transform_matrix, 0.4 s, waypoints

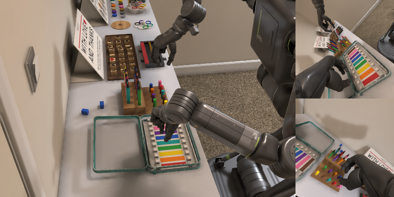R 429 -80 187, 0 0 -100, 100 5 0, 19, tips 15 29 125, 23 64 125, 6 64 125, -10 40 66, -22 40 59. L 463 264 134, 17 0 -98, -4 100 0, 20, tips 15 -29 125, 24 -64 125, 6 -64 125, -10 -41 66, -21 -39 60. Base. Camera 573 1014 851, -6 -79 -61, -100 8 -1
right matrix: -0.048 0.999 0.003 0.429 0.999 0.048 0.001 -0.080 0.001 0.003 -1.000 0.187; gripper: 0.019; thumb: 0.015 0.029 0.125; index: 0.023 0.064 0.125; middle: 0.006 0.064 0.125; ring: -0.010 0.040 0.066; little: -0.022 0.040 0.059
left matrix: -0.984 -0.044 0.174 0.463 -0.044 0.999 0.003 0.264 -0.174 -0.005 -0.985 0.134; gripper: 0.020; thumb: 0.015 -0.029 0.125; index: 0.024 -0.064 0.125; middle: 0.006 -0.064 0.125; ring: -0.010 -0.041 0.066; little: -0.021 -0.039 0.060
base: 0.000 0.000 0.000

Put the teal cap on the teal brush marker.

right matrix: -0.048 0.999 0.001 0.428 0.999 0.048 0.000 -0.081 0.000 0.001 -1.000 0.069; thumb: 0.015 0.031 0.124; index: 0.023 0.063 0.125; middle: 0.006 0.063 0.125; ring: -0.010 0.041 0.067; little: -0.021 0.039 0.060
left matrix: -0.984 -0.044 0.173 0.463 -0.044 0.999 0.003 0.264 -0.173 -0.005 -0.985 0.133; gripper: 0.019; middle: 0.006 -0.063 0.125; ring: -0.010 -0.040 0.066; little: -0.021 -0.039 0.059
